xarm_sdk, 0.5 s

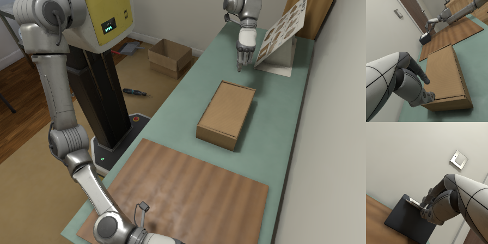R 727 -549 891, 79 3 -61, 61 3 79, 0, tips 17 43 133, 26 59 136, 7 59 135, -12 56 132. L 594 165 972, 6 -16 -98, -35 92 -18, 11, tips 15 -32 135, 17 -70 135, 7 -48 80, -11 -44 72. Base. Camera 726 -633 1525, -29 58 -76, 90 44 0
right.set_servo_cartesian([727.4, -548.9, 890.5, 127.7, 0.3, 92.1])
right.set_gripper_position(0)
right.move_thumb(17.3, 42.8, 133.3)
right.move_index(25.6, 58.5, 136.3)
right.move_middle(6.6, 59.3, 134.5)
right.move_ring(-11.8, 56.3, 131.8)
left.set_servo_cartesian([593.6, 164.5, 972.2, -169.9, 0.0, -159.3])
left.set_gripper_position(91)
left.move_thumb(15.4, -31.5, 134.7)
left.move_index(16.6, -69.9, 135.4)
left.move_middle(7.1, -47.6, 80.3)
left.move_ring(-10.8, -43.5, 71.5)
base.move(0.0, 0.0, 0.0)

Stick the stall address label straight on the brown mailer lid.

right.set_servo_cartesian([745.5, -548.3, 936.9, 128.2, 0.2, 92.1])
right.move_thumb(16.7, 58.7, 127.8)
right.move_index(22.7, 44.6, 130.3)
right.move_middle(5.7, 54.6, 132.0)
right.move_ring(-10.8, 51.5, 129.9)
left.set_servo_cartesian([593.9, 164.2, 972.2, -169.9, 0.0, -159.3])
left.set_gripper_position(94)
left.move_thumb(15.1, -32.0, 134.4)
left.move_index(15.9, -70.5, 135.9)
left.move_ring(-10.8, -43.9, 71.4)
base.move(-0.1, 0.0, 0.0)
